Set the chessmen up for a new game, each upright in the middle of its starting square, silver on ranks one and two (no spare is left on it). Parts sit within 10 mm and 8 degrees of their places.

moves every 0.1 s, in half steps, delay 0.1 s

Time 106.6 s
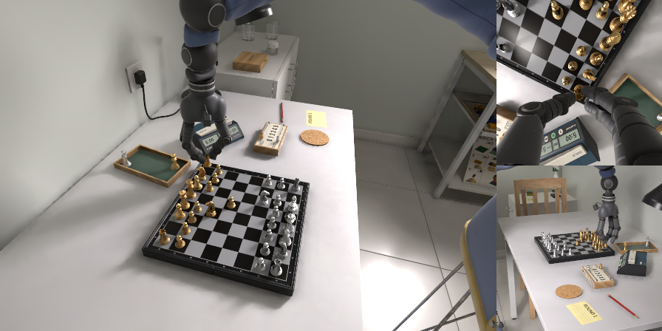C538 R475613406500600500402500482010t500484677i515513678m485521678e562493461

R500514497
R500520497e496510501
R502518499
R502512499
R502506496
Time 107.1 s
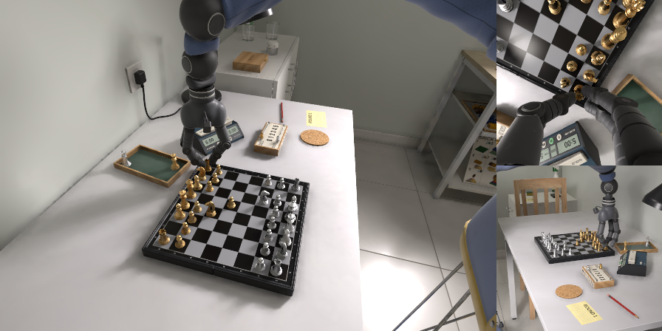C538 R475618406500600500402500483010t500484677i515513678m485521678e561494461

R500500497
hold
hold
Rt500498500i500502500
hold
hold
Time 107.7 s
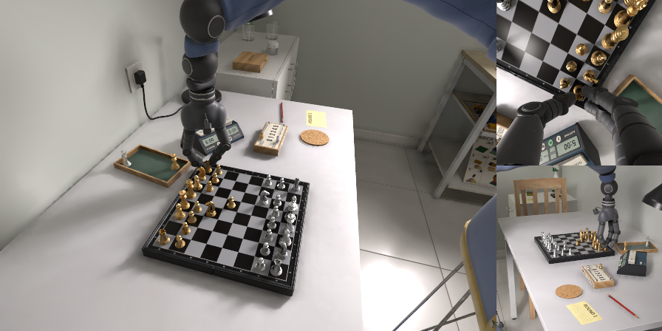C538 R475619406500600500402500482011t500483677i515513678m485521678e561495461

Rt500498500i500502500
hold
Rt500498500i500502500
Rt500498500i500502500
Rt500498500
Ri500502500
hold
Ri500502500
Ri500502500
R502494496i500502500
R502480496
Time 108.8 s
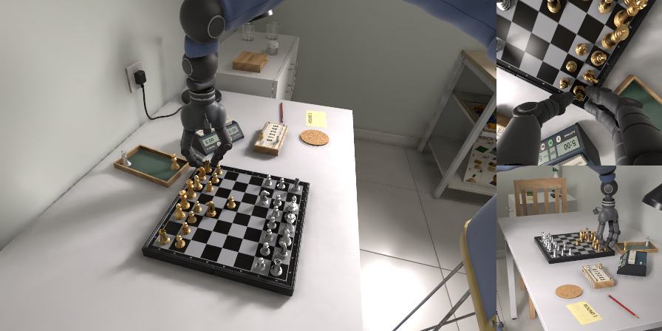C538 R475619406500600500402500483019t500478677i515519678m485521678e561495461

R505464496
R518448494
R537444489e530472510
R558456483499502498500e538478516
R573476477e540492522
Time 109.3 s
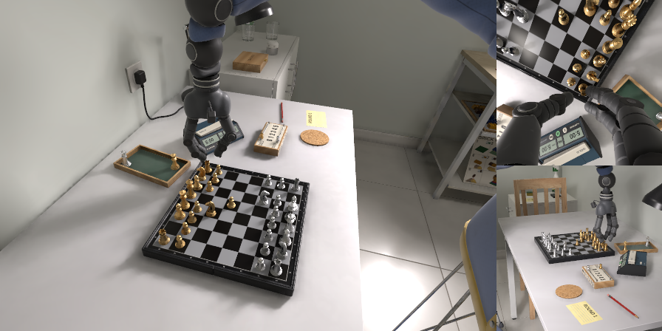C538 R479609405499600500402499482019t500478677i515520678m485521678e566490462

R582490475e542500525
R586496474e541506524
R588498473e540508522
R586498474e541502521
R580498476500502500500
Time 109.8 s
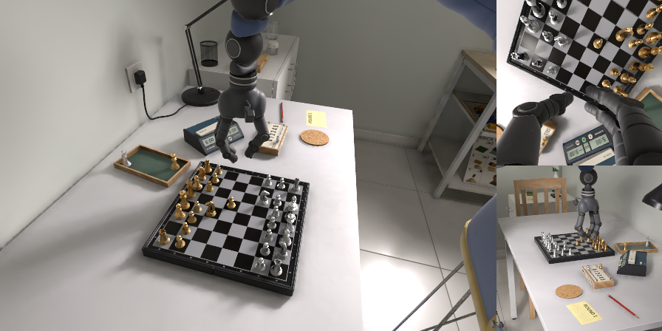C538 R501606399499600500401499483019t500478677i515520678m485521678e577488468

R570498479
R549498485
R527498489
R511500494
R505502496
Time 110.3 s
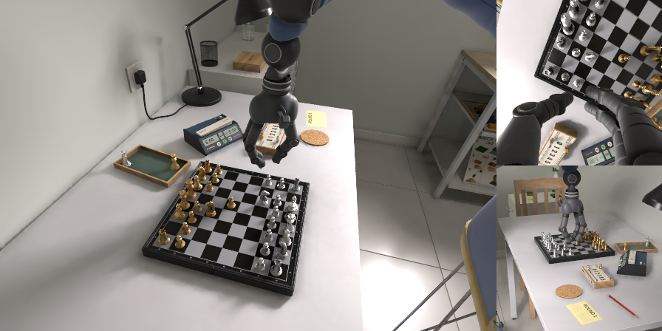C538 R516606395499600500401499484019t500478677i515520678m485521678e585489472

hold
R500498497
hold
hold
R502510499t500502499i500499499m500499499
R502526499i500498500m500498500
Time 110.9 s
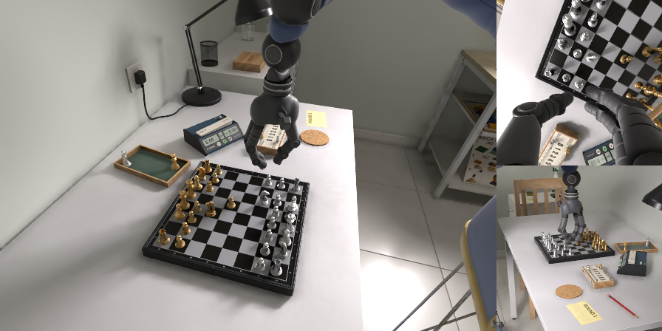C538 R517607395499600500401499484019t500478677i515520678m485521678e585489472

R502540499e488524501
R502544499i500499500e488524501
R502540499500500500500
R502532496
R500520497
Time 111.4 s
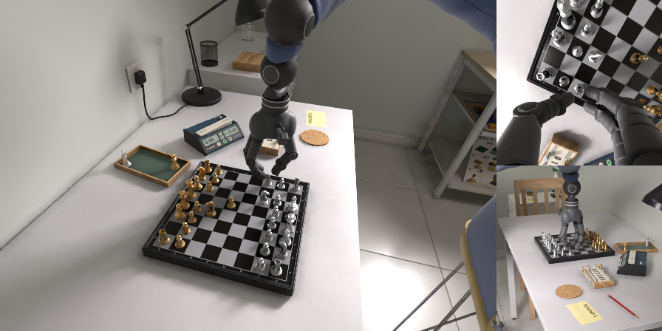C538 R517617395500600500401500484016t500480676i515518678m485519678e581494473

R502512499
hold
hold
hold
Rt500502501i500498501
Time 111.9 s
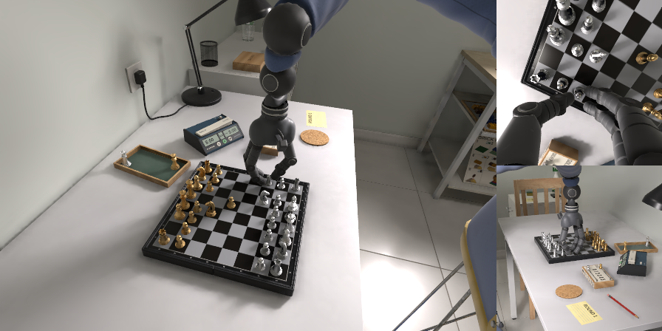C538 R517621395500600500401500484016t500480676i515518678m485519678e581497473

hold
Rt500502501
Rt500503500i500497500
Rt500504499i500496499
hold
hold
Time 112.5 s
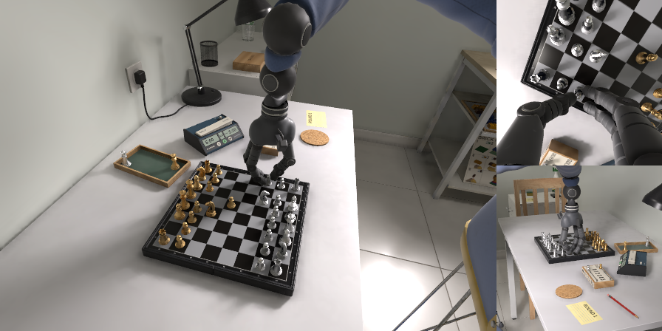C538 R517621395500600500401500484009t500484677i515514679m485519678e581497473

hold
Rt500502500i500497499
Rt500503500
hold
hold
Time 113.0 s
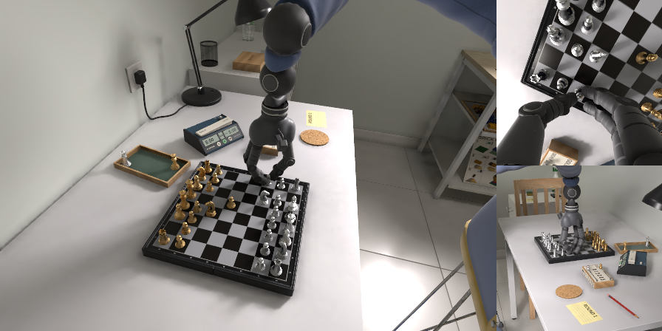C538 R517621395500600500401500484007t500486677i515513678m485519678e581497473

R502486496
R504472495500502500500
R505460491500506500500t500500499
R509458485502510499500e508476497
R515470476502514499500e502478496
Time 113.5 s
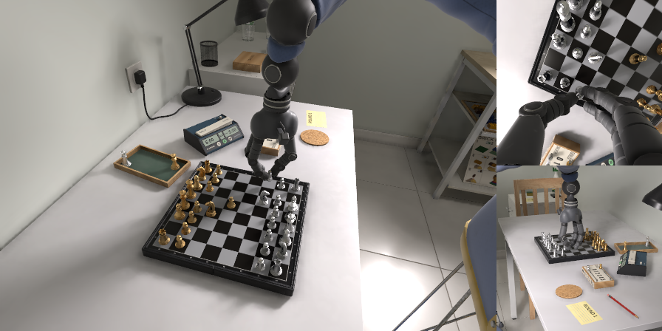C538 R518615394500600500401500487007t500486677i515513678m485519678e582494473

R518484471500518500500
R521492469500522500500
R521498469500522500500
R519504473500518500500
R517508477499514498500
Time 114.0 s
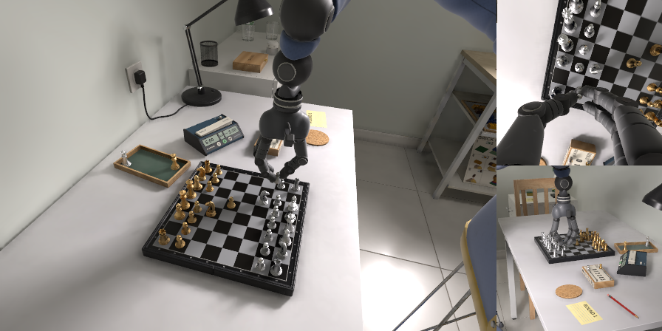C538 R523612387500600500400499506008t500485676i515513678m485519678e580491471

R511512484499510498500
R505512491500506500500
R504508495
R502504496
R500500497
